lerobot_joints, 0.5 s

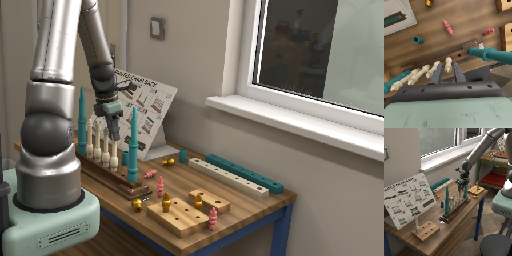R joints -43 17 -6 127 -15 29 65, 389 227 165, 20 -5 -98, -26 -97 0, 27. Torso joints 492. Base. Camera -441 -921 657, 68 66 -31, 71 -70 7
{"j1.pos": -43.5, "j2.pos": 17.0, "j3.pos": -6.3, "j4.pos": 127.5, "j5.pos": -15.2, "j6.pos": 29.2, "j7.pos": 65.3, "grip.pos": 25, "t1.pos": 491.6, "forward.pos": 0.0, "left.pos": 0.0, "turn_left.pos": 0.0}

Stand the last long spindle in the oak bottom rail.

{"j1.pos": -43.7, "j2.pos": 13.0, "j3.pos": -5.4, "j4.pos": 125.9, "j5.pos": -14.1, "j6.pos": 34.8, "j7.pos": 64.1, "grip.pos": 28, "t1.pos": 491.6, "forward.pos": 0.0, "left.pos": -0.2, "turn_left.pos": 0.0}
